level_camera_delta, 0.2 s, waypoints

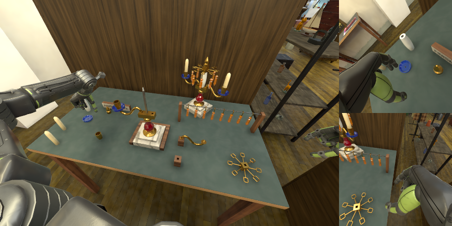R 478 371 249, -46 87 20, 41 0 91, 34, tips 15 13 124, 16 80 126, 6 43 74, -10 40 66, -21 39 59. L -438 454 544, 2 100 -1, 93 -2 -36, 67, tips 15 -6 125, 24 -87 125, 6 -88 125, -10 -40 66, -22 -39 60. Base. Head 24 42. Camera 573, 0 67 74, 100 0 0

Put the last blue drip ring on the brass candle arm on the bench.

R500500500500500500499t500500500i500500500m500500500r500500500l500500500 L452531494500489501501t500500500i500500500m500500500l500500500 B500500500
